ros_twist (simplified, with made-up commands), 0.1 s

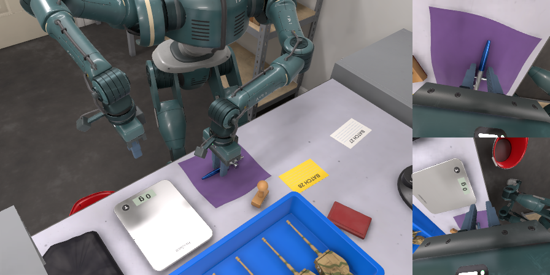R 441 -357 149, -4 14 -99, -98 -22 1, 22. L 468 -130 13, 0 1 -100, -97 -24 0, 25. Base. Camera 1103 -455 846, -65 28 -71, 37 93 3

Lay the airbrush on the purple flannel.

right_twist: {linear: {x: 0.000, y: 0.000, z: 0.000}, angular: {x: 0.00, y: 0.00, z: 0.00}}
right_gripper: {position: 0.022}
left_twist: {linear: {x: 0.003, y: -0.001, z: 0.017}, angular: {x: 0.00, y: 0.00, z: 0.00}}
left_gripper: {position: 0.025}
cmd_vel: {linear: {x: 0.000, y: 0.000}, angular: {z: 0.00}}
